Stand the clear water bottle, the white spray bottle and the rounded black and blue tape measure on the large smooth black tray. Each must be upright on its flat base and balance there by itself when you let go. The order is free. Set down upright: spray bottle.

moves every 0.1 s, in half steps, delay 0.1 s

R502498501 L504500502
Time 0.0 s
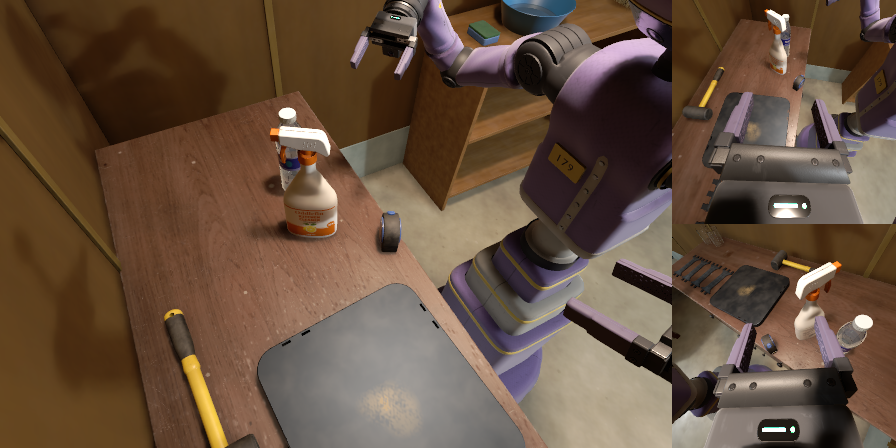C554 R515601401460534415410503543068e567630449 L558583293444534576582510556068e621607272

R504506497503498499500
R506518492505496498500 L502498501
R508536484510492498500
R510554478515486496500
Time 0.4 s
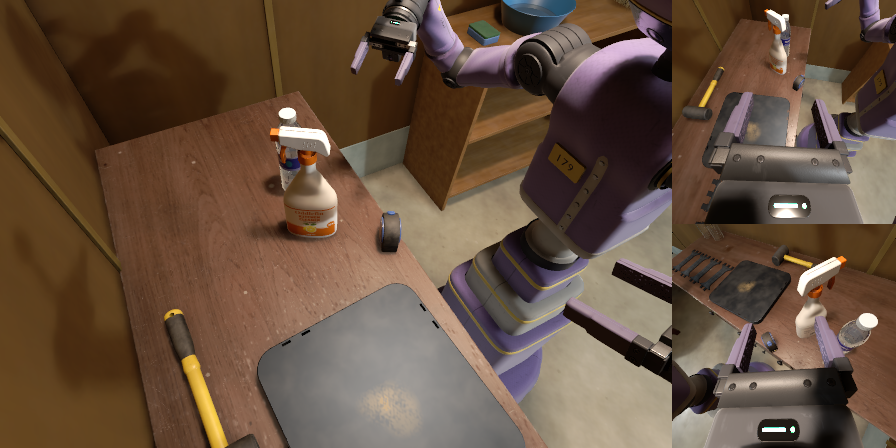C554 R516604400462537415409502542068e567630449 L558583293444534576582510556068e621607272

R515574474521482492500
R521590470526478492500
R526598468529476494500
R529602472529474494500
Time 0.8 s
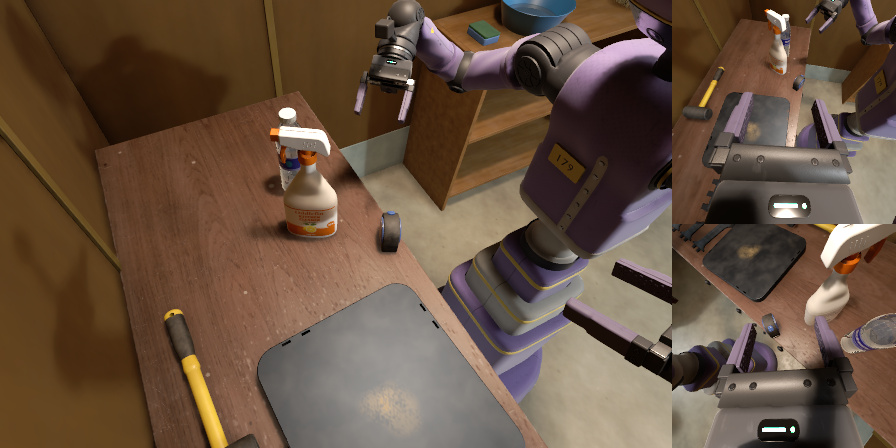C554 R519622393477553418404501528068e569632448 L558583293444534576582510556068e621607272

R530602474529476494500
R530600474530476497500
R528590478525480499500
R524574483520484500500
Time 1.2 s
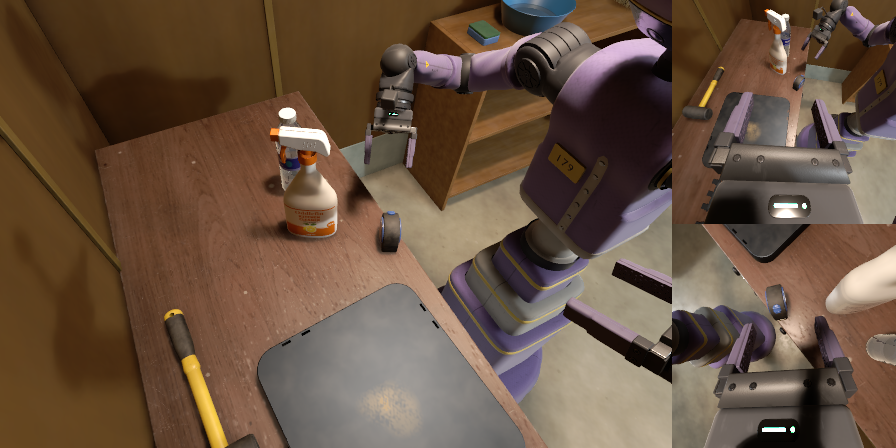C554 R525645386494570429400500509068e571633448 L558583293444534576582510556068e621607272

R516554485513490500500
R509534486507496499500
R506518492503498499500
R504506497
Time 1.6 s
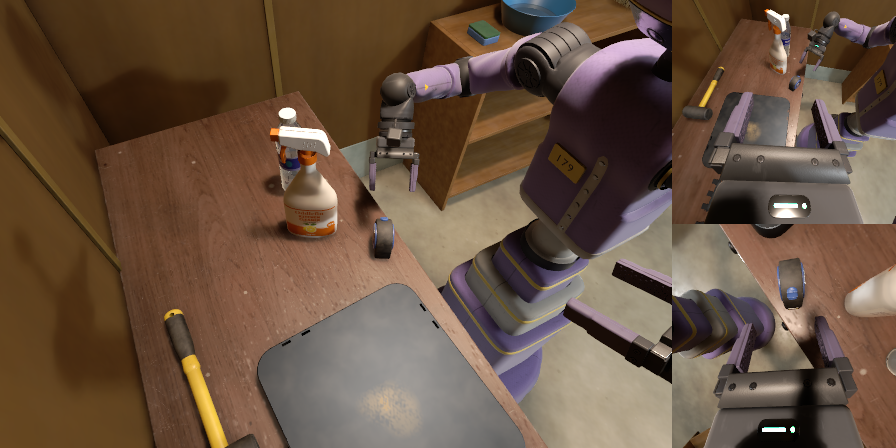C554 R528656382498576435400500503068e571634447 L558583293444534576582510556068e621607272

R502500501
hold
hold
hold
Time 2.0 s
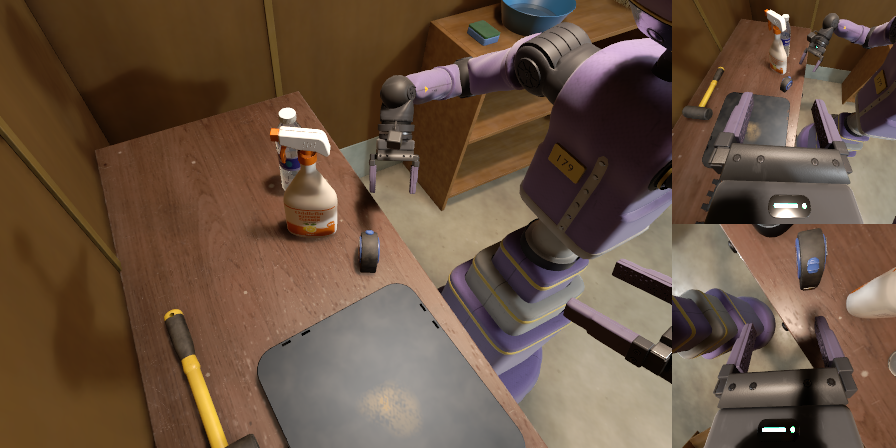C554 R528656382499576435400500503068e571635447 L558583293444534576582510556068e621607272

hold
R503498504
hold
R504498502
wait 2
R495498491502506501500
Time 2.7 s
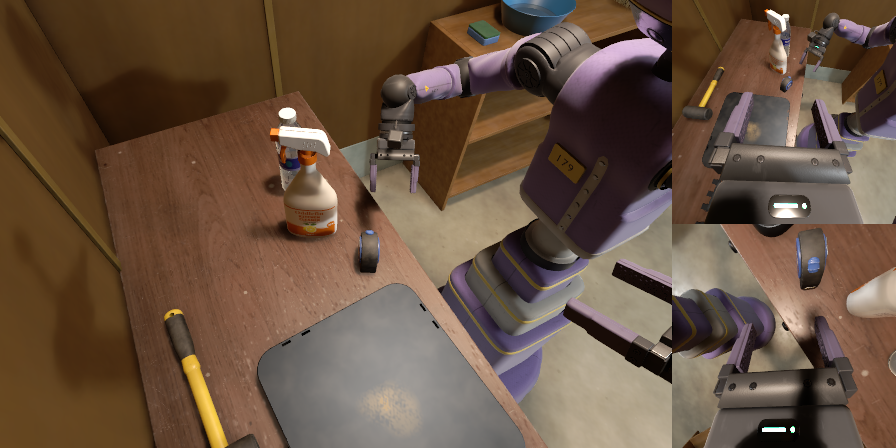C554 R528656382499576435400500503068e571634447 L558583293444534576582510556068e621607272

R487496476502514501500
R474488461502522501500
R465486452502530501500
R468506447500526500500
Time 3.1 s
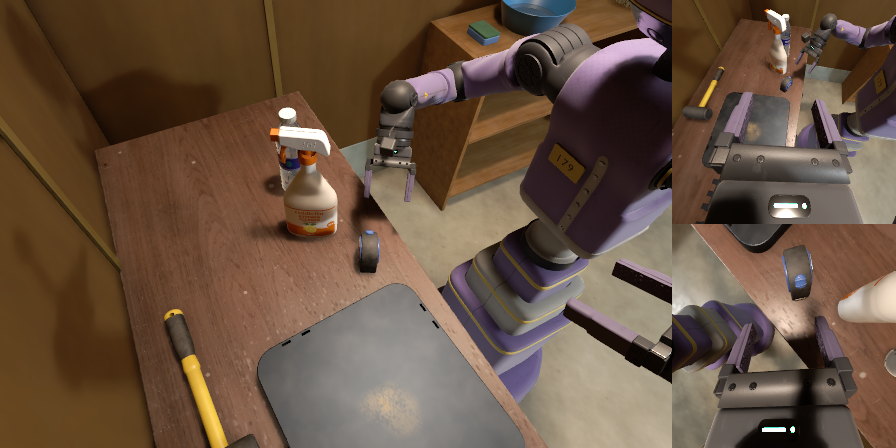C554 R523655376490578438401500515068e567635444 L558583293444534576582510556068e621607272

R477530447499516502500
R484546450
R488554455
R490552460
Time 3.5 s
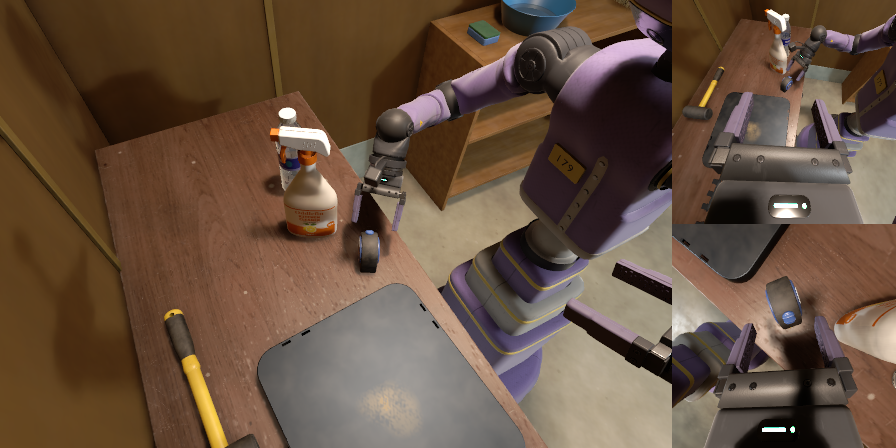C554 R518663364484578439403500525068e562640435 L558583293444534576582510556068e621607272

R493542468e500524458
R496530476
R499520484
R501510494
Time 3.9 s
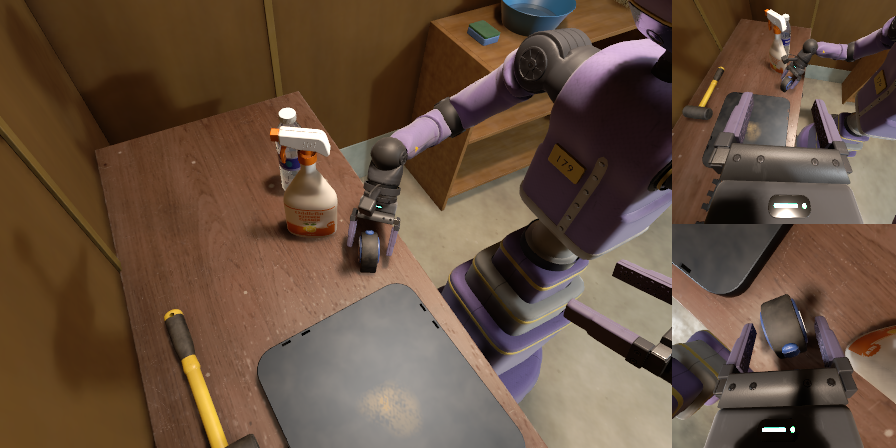C554 R516672357484578439403500525068e562645427 L558583293444534576582510556068e621607272

hold
hold
R501498503500500500460
R501498503500500500460
R501500503500500500460
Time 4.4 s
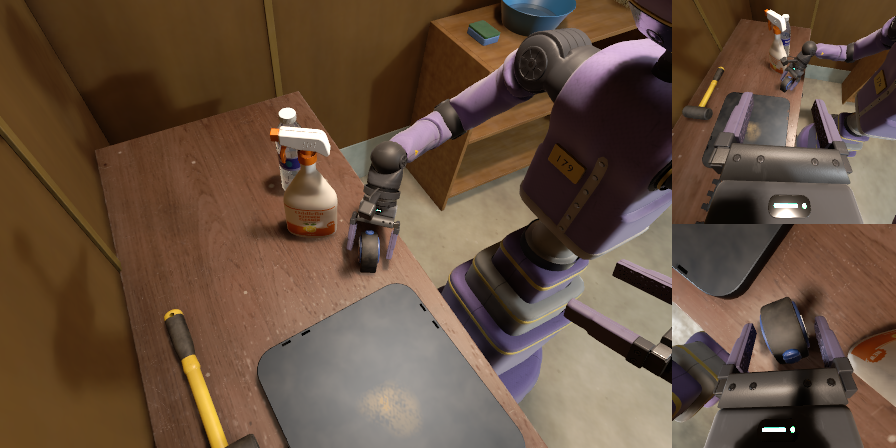C554 R516672356484578439403500525068e562646426 L558583293444534576582510556068e621607272

R501500503500500500460
R502498501498500499460
R502498501498500499490
R502496501500500500490
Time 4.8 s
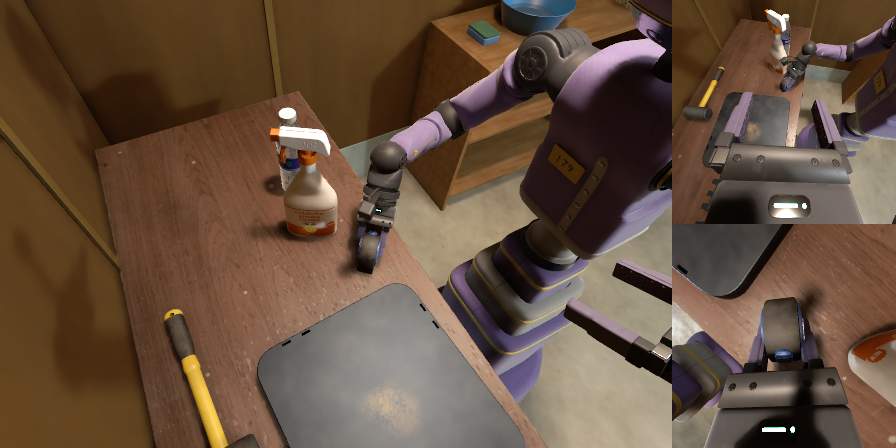C554 R516672356484577439403500526032e562646426 L558583293444534576582510556068e621607272

R501488503500500500490
R501474503
R501462503
R501454503
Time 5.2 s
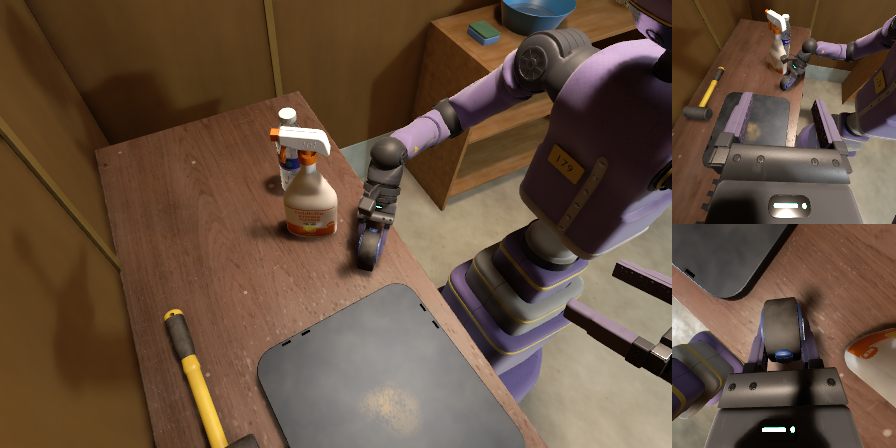C554 R516669356484578439403500526032e561645426 L558583293444534576582510556068e621607272

R501458503
R502468501
R502482501
hold
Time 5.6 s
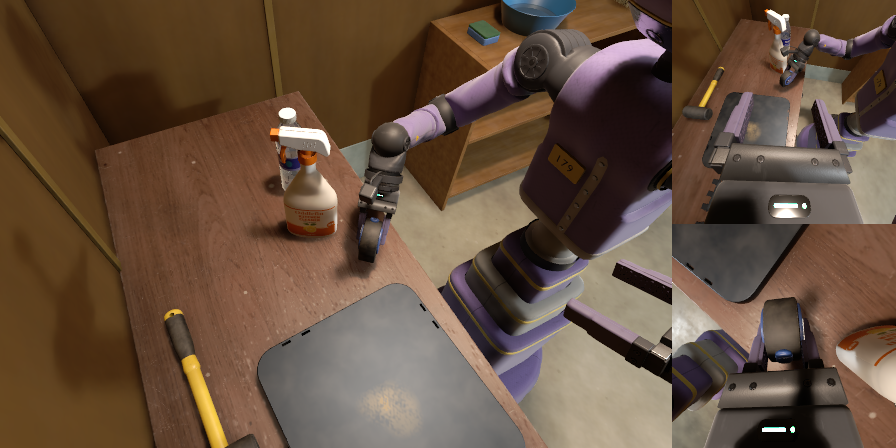C554 R516661356484578439403500525032e558643426 L558583293444534576582510556068e621607272

hold
R506492492
R512484479500498500500
R522482462499496502500
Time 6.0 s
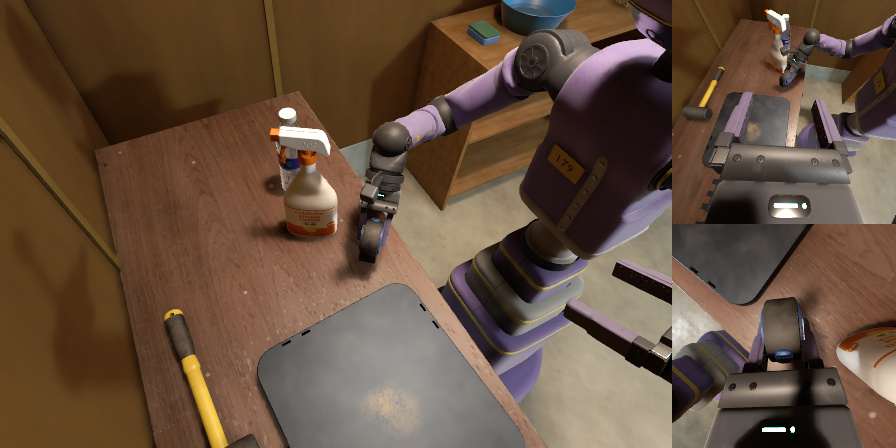C554 R517660355484578439403500525032e557643426 L558583293444534576582510556068e621607272

R530482446499494502500
R536482429498492499500
R540482415498490499500
R544484408500488500500e492506414
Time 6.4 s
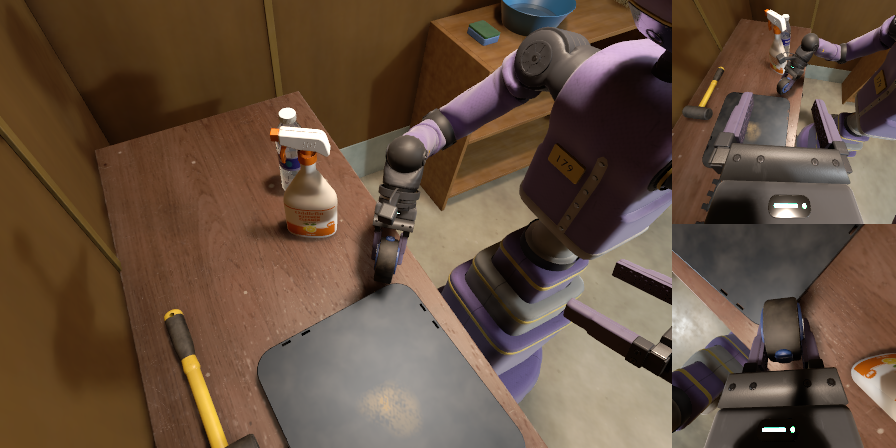C554 R523657341487578438402500520032e554644416 L558583293444534576582510556068e621607272

R545486406500488500500
R543490405497488501500
R540496406497486501500
R536502406498486499500
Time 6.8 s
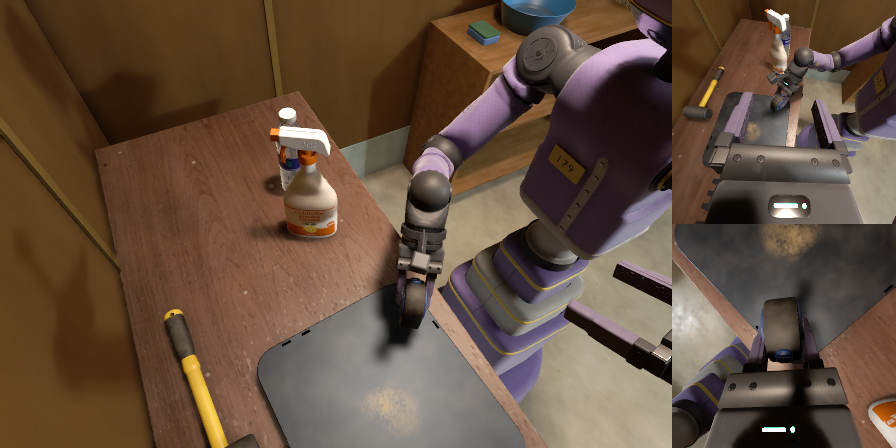C554 R532655319493578437401500511032e553644398 L558583293444534576582510556068e621607272

R533508407498486499500
R530518414497486501500
R523526429497488501500
R512534457498492499500
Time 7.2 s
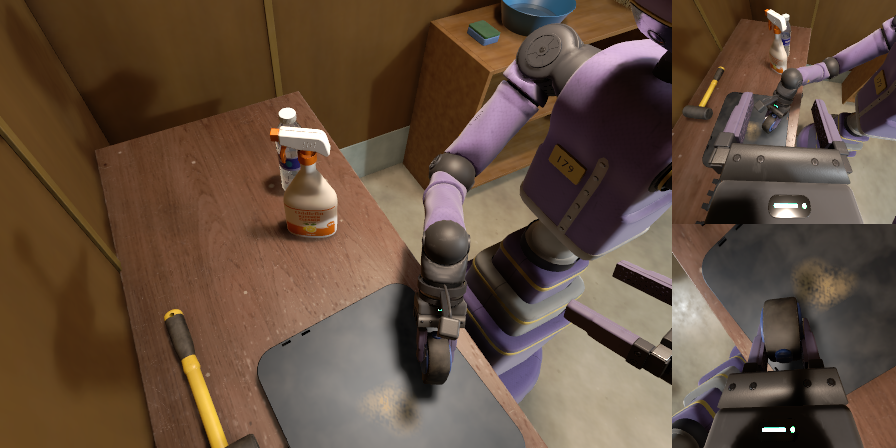C554 R539659298500578437400500500032e554640381 L558583293444534576582510556068e621607272

R505536480500496500500
R502528496
R501518503
R502508505
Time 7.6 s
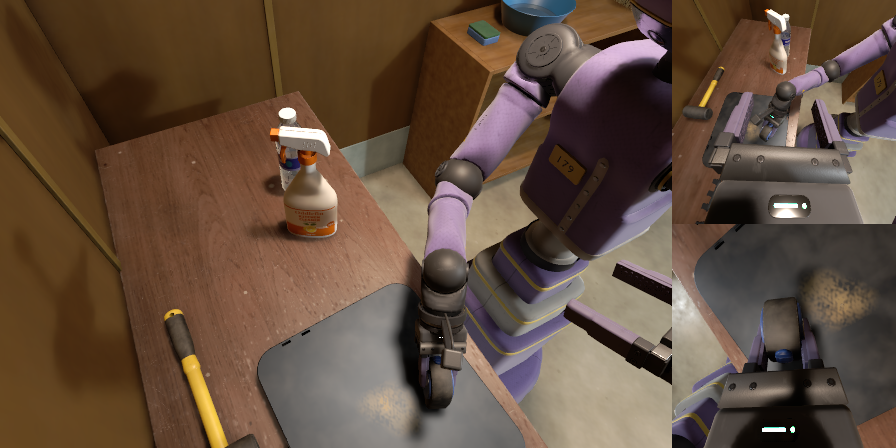C554 R539666293502578437400500497032e556639376 L558583293444534576582510556068e621607272

hold
hold
hold
R501500503498500499536
hold
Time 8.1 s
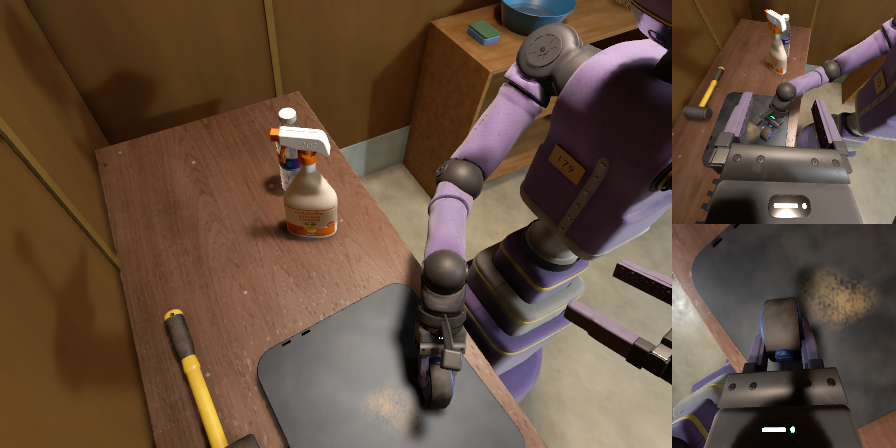C554 R540667293501578437400500497032e556639376 L558583293444533576582510556068e621607272

hold
R501500503500500500500
R503498504
hold
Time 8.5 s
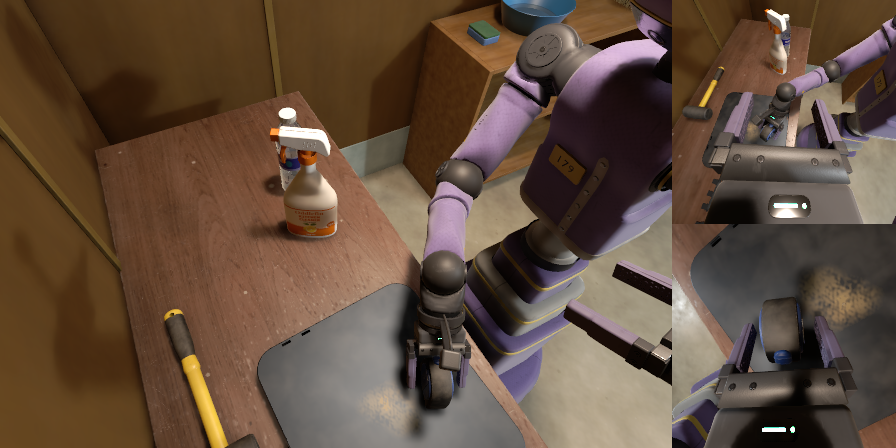C554 R539667293502578437400500497068e556639376 L558583293444533576582510556068e621607272

R500492509e504500497
R500480518
R501468527
R500458538
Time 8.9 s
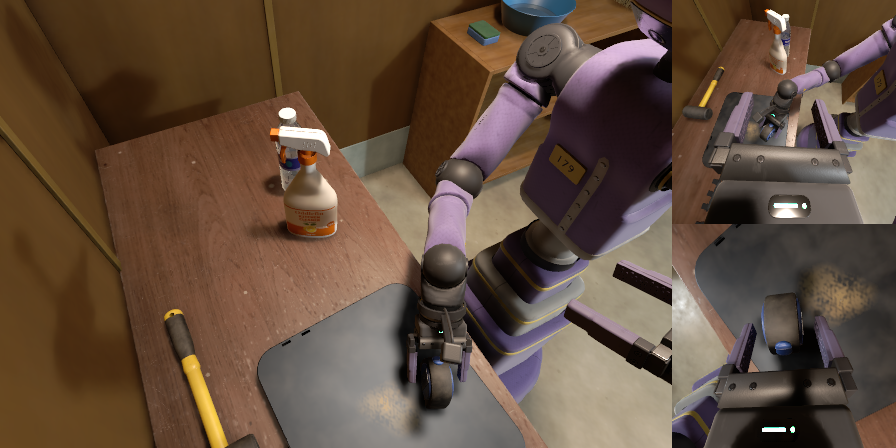C554 R539664295501577437400500497068e556640377 L558583293444533576582510556068e621607272

R494440546500508500500
R483422554498520499500
R473412558498532499500
R461408563497544501500
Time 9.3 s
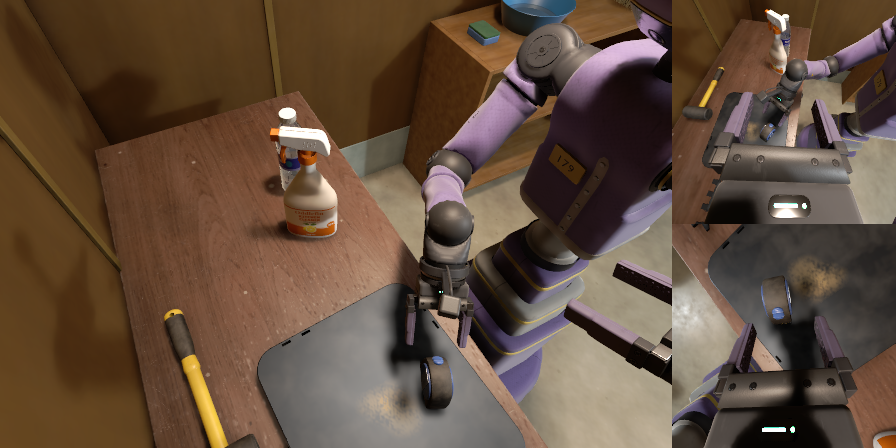C554 R537650306495577436400500508068e553640383 L558583293444533576582510556068e621607272

R454408569497554501500e457468521
R452414573497558501500e438448533
R451420576497560501500e435436538
R453424582496560503500e443432537
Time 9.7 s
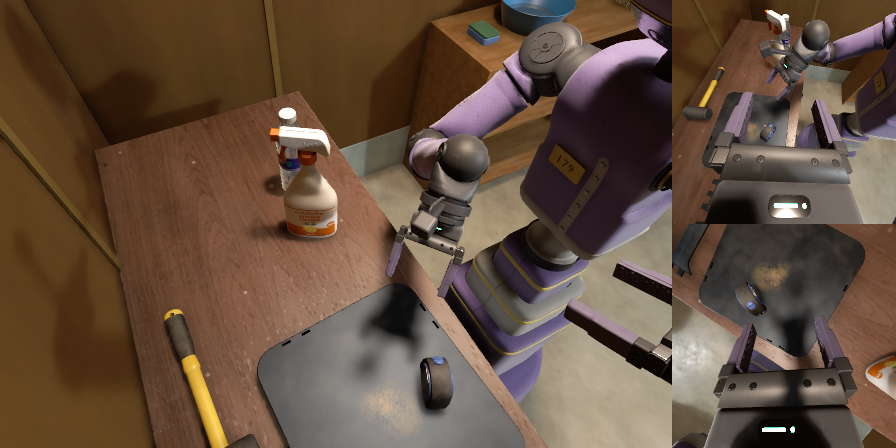C554 R527631321469575442412500547068e544634389 L558583293444533576582510556068e621607272

R453428586496562503500e453430539
R454434589496562503500e460426543
R453440595498560504500e467424551
R453444599498560504500e474420559
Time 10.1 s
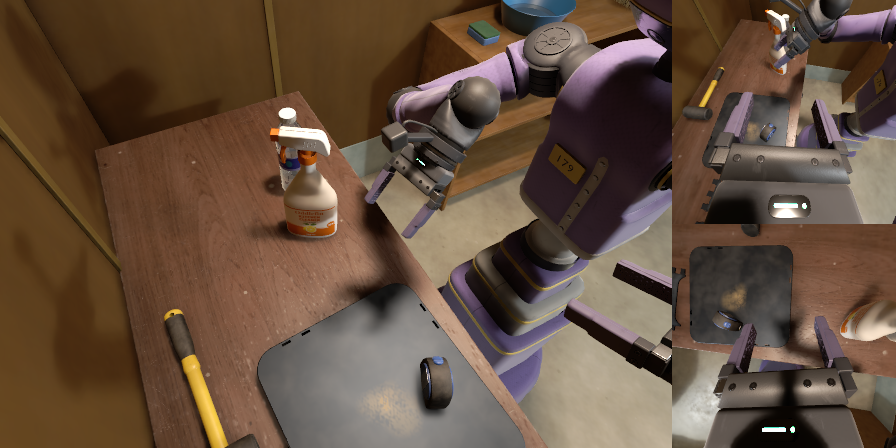C554 R516616340445573460442500581068e533619399 L558583293444533576582510556068e621607272

R454450607498560504500e484412570
R454456611499560502500e496414578
R457464606499556502500e507430570
R462476595501548503500e512456559
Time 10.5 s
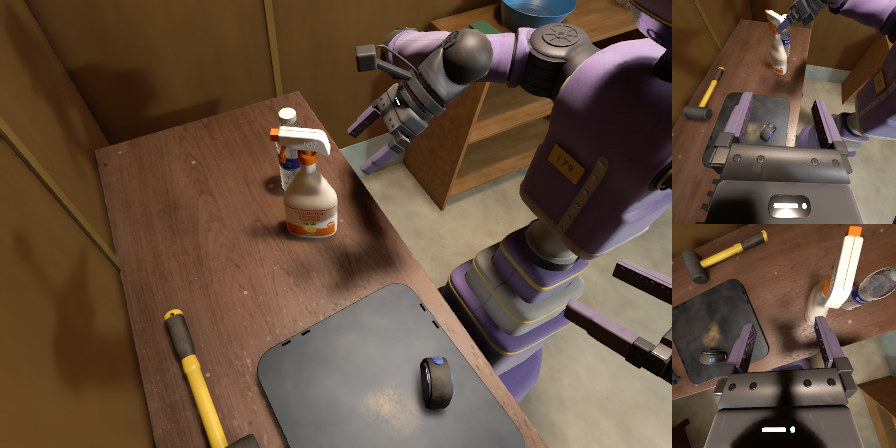C554 R506606363431571488483500599068e530601415 L558583293444533576582510556068e621607272

R468488573501534503500e513476544
R473500547499522502500e510484529
R484504525500512500500e506492516
Re501498503
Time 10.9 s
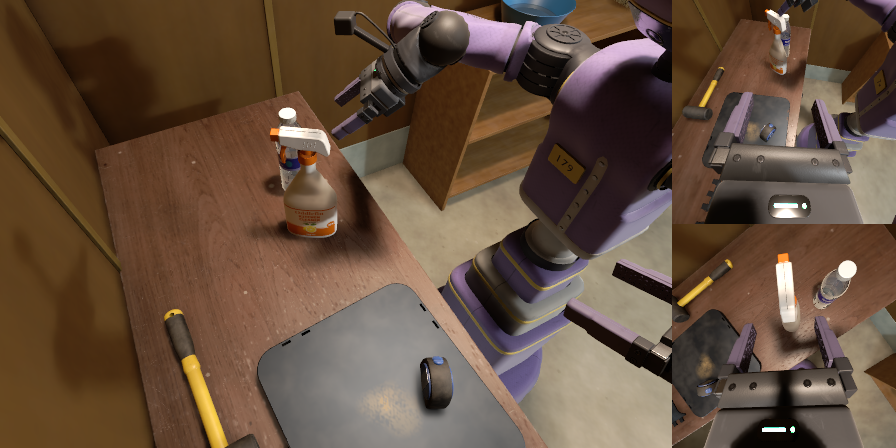C554 R499605376429571504506500600068e533593425 L558583293444534576582510556068e621607272

hold
hold
R503500504
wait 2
R492508503e501498503
